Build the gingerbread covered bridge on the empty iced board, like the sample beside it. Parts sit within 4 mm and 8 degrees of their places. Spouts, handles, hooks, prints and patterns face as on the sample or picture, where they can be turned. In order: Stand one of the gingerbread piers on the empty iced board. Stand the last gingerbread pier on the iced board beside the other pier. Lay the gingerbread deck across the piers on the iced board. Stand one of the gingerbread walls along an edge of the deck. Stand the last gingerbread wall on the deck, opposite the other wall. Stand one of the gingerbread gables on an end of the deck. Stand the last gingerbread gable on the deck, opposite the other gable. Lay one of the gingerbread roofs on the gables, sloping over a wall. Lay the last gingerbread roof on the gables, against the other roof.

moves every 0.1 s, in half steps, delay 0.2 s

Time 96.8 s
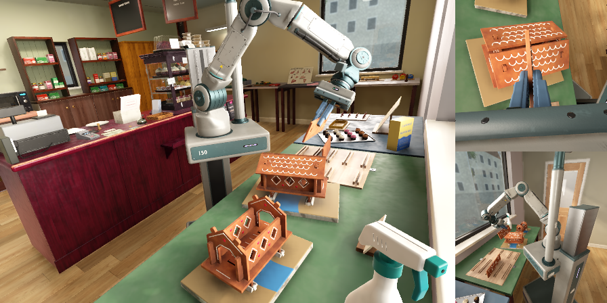C520 R563551435438573471428462558005e528461469

R419496414511502516500e467510458
R419498414511502516500
R419500414511502514500
R421502414513502514500
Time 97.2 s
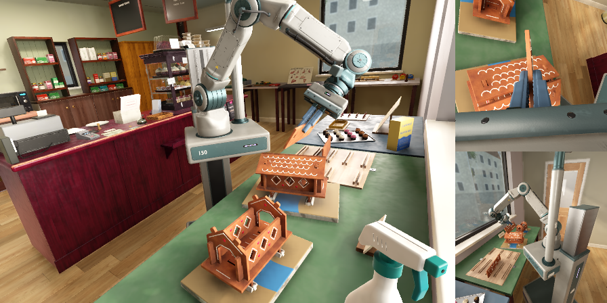C520 R546550417430567478434449556005e521462462

R421506414513502514500
R419508414513502514500
R422510416511502514500
R422514416513502514500
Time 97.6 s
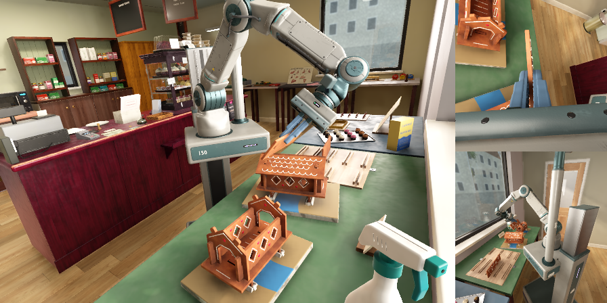C520 R529551399423562485441438552005e516466453

R422520416513502514500
R422526416513502514500
R424530419513502514500
R427536421513502512500
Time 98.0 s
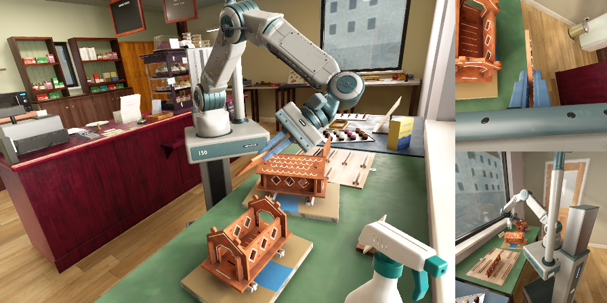C520 R513554382417555492448428546005e512474443

R427540421513502512500
R433544422512500510500
R445546428512500508500
R469542447507500507500
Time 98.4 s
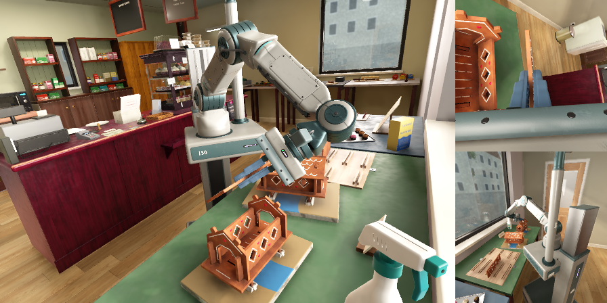C520 R498562365412548499456420540005e509488432

R491536467
R505520485
R503508495
R500500500500500500500
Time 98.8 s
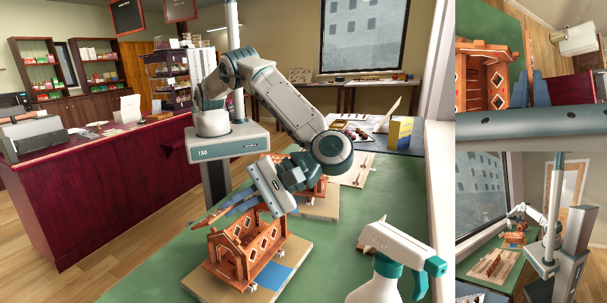C520 R492570355411545502459416536005e509504425

hold
hold
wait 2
R502504500
R506510499502500500500
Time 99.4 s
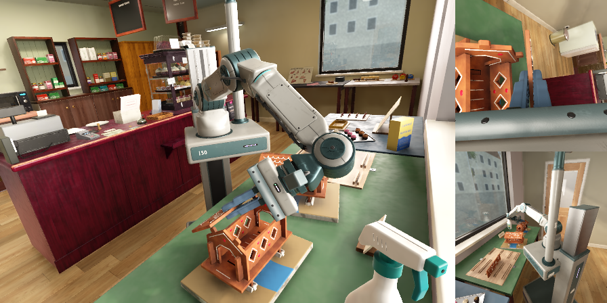C520 R492570355411545501459416536005e509505425

R505514497
R505512495
R505510495
R505508497
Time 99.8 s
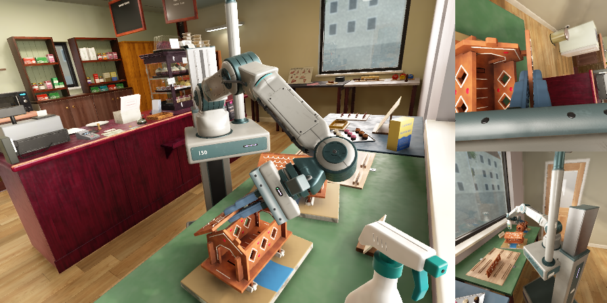C520 R493572355411545502459416535005e510508425

R504506497
hold
R500500500
hold
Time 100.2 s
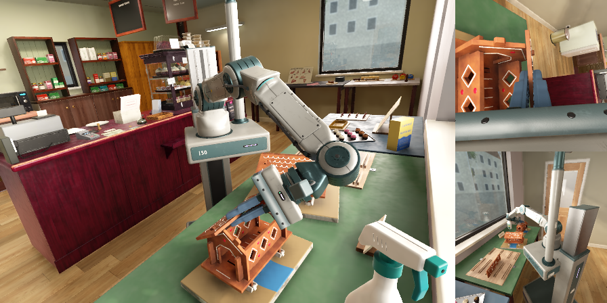C520 R494574354411545502459416535005e511510424

hold
hold
R500500500500500500511
hold
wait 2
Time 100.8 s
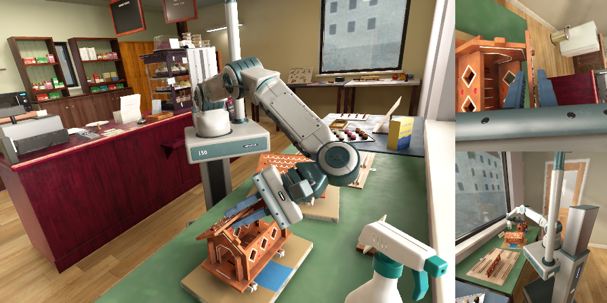C520 R494574354411545502459416535016e511511424

R508494498
R524486495
R539478490498494498500
R547474482495484497500
R545476479493474495504
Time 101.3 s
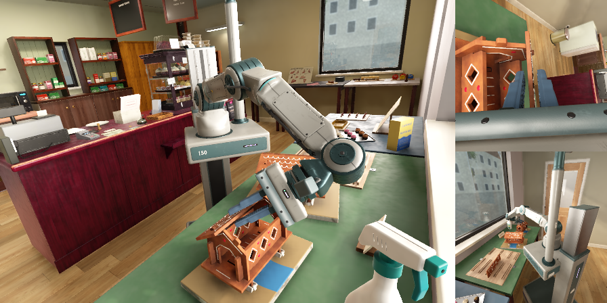C520 R497572353411545502458416535016e512512424

R538484478493466495500
R533490479493462493500
R531494481492460491500
R536494485492462491500
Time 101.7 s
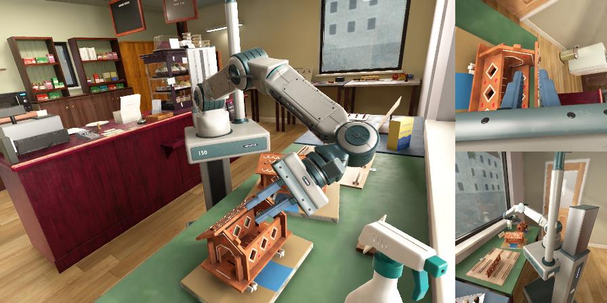C520 R506568349414547482450419530020e515505427

R540494488494462491500
R545494489494462489500
R545496493496460489500
R550498496496462489500
